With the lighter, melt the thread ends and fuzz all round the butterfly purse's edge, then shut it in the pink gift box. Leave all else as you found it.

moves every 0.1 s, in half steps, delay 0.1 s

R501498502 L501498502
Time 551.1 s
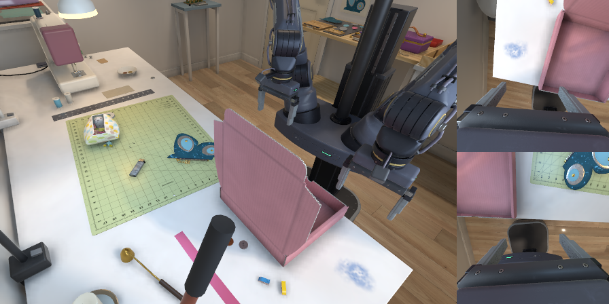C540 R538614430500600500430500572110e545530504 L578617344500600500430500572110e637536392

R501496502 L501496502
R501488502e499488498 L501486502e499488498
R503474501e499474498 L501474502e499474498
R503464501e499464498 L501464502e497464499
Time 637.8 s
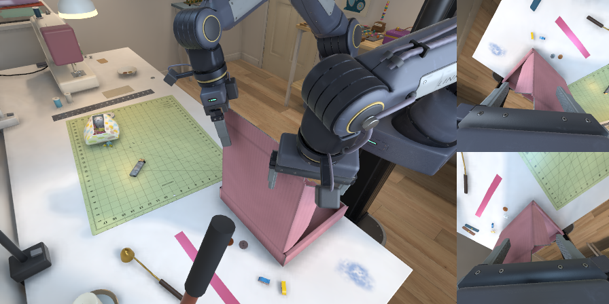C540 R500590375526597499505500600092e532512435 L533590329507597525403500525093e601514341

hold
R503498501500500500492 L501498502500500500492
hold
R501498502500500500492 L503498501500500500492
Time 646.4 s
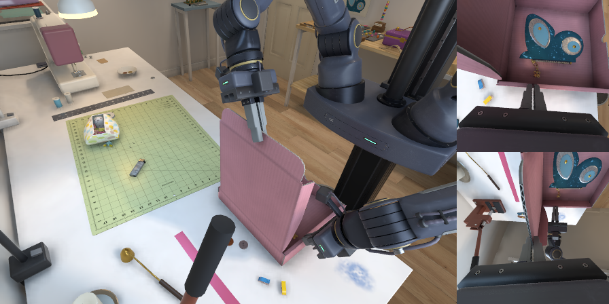C540 R515577349520580443578523559003e539501444 L549643335471588538580500560003e630547308

R514504512466500544500
R516506512461500550500
R516512512460502552500
R517514514460502554500
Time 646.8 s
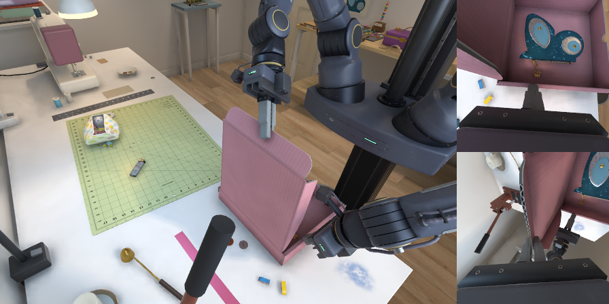C540 R518577351498567426566557549004e540496458 L549643335471588538580501560000e630547308

R514516512460500554497e407586546
R511514509457500555500e410600520
R511514509456500554500
R511514509458500553505
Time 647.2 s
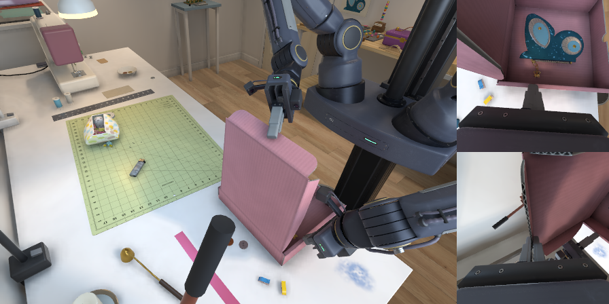C540 R522580354473530409528593522003e523511468 L549643335471588538580501560000e630547308

R509514508460500552500
R508512506461500550500
R508512504462500547500
R508510504467500542500
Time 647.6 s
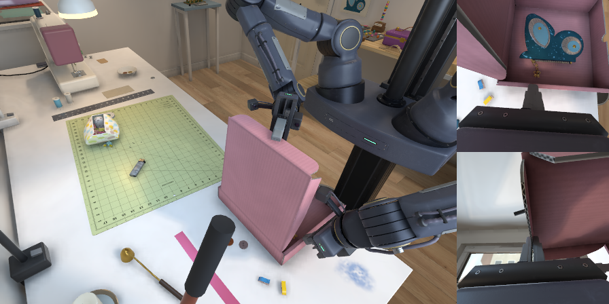C540 R524583356469490405490599493002e510536463 L549643335471588538580501560000e630547308

R506510505470500539500
R505508503475500533500
R504506501479500527500
R503504501488500516500
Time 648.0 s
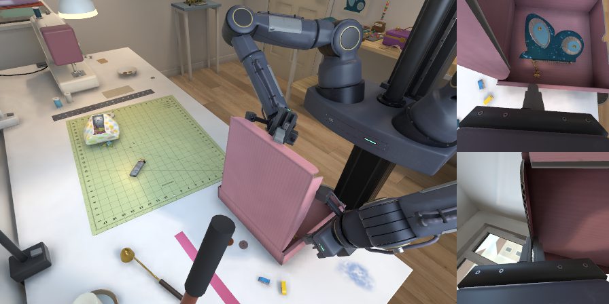C540 R525585357476463410464589473003e507553458 L549643335471588538580501560000e630547308

hold
hold
hold
hold
R505494503513500481500
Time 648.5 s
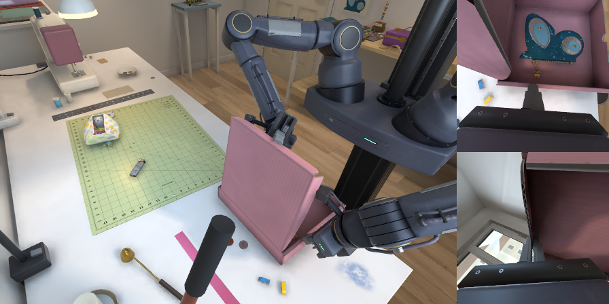C540 R525585357477459411460587470002e507556456 L549643335471588538580501560000e630547308

R510490505529500459500
R513488507540500448500
R513488508543498443500
R513488508540498446500
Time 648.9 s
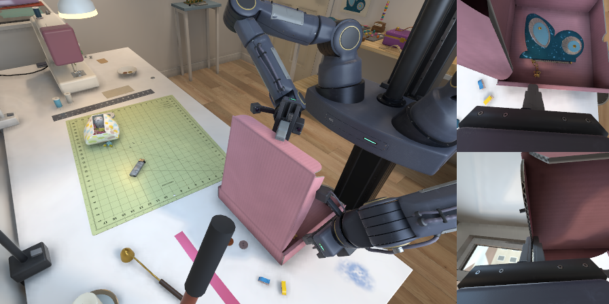C540 R526584358469485406484598489002e508543461 L549643335471588538580501560000e630547308

R511490507534498454531
R506496505519500473500
hold
hold
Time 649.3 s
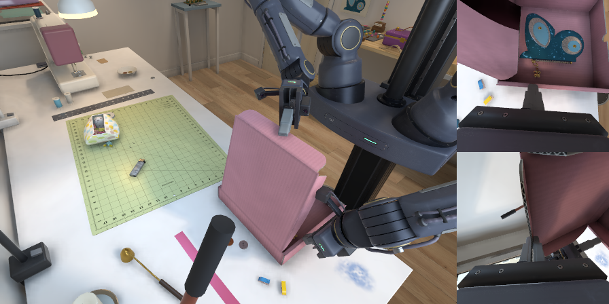C540 R528582359470518406518598514002e516522468 L549643335471588538580501560000e630547308

hold
hold
R501498502499500498536
R498496501506500492500
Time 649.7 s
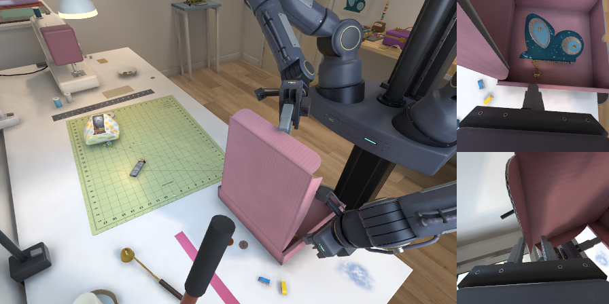C540 R528582359470518406518597513040e516523468 L549643335471588538580501560000e630547308

R497494497512500486540
R497492497513500481540
R497492497514500483534
R498498494515502487500
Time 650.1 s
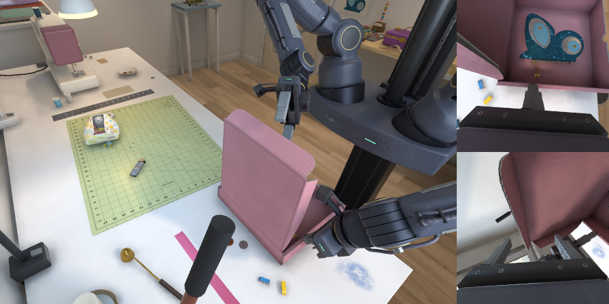C540 R527581358473529408529593521098e519517469 L549643335471588538580501560000e630547308

R501502489516506491500
R504504480526512490500
R504504474535516485500
R507498475531514486500
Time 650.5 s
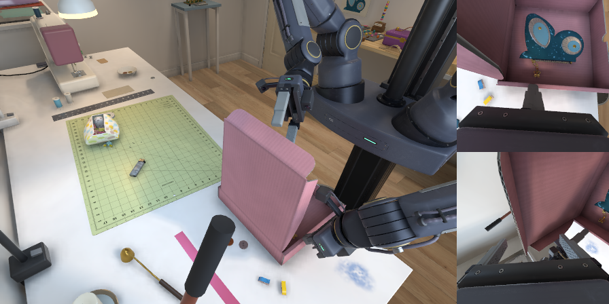C540 R527582355471547417539585534110e527506464 L549643335471588538580501560000e630547308

R505498484526512488500
R505504488524512490500
R505500488522510491500e595456443
R503498491518510492500e583468451
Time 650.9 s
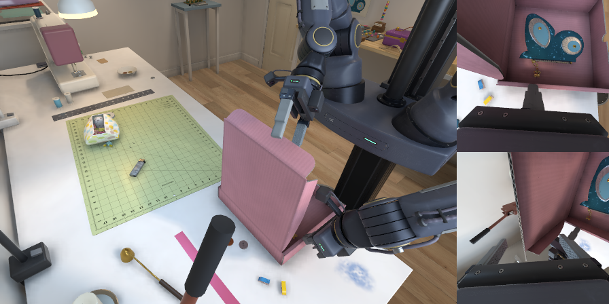C540 R528583350469565430549574546110e545494452 L549643335471588538580501560000e630547308

R503494491513508494500e552484467
R502502493513508494500e510502480
R504504492515506493500
R505504494515506493500
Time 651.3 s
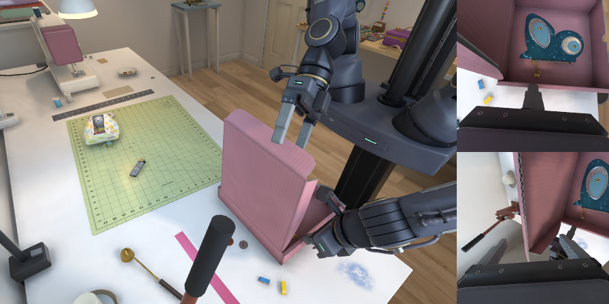C540 R529582348469573439556566550110e557489444 L549643335471588538580501560000e630547308

R505502494515506493500
R506508492524510488500
R508516487534516483500
R512524486540520481500
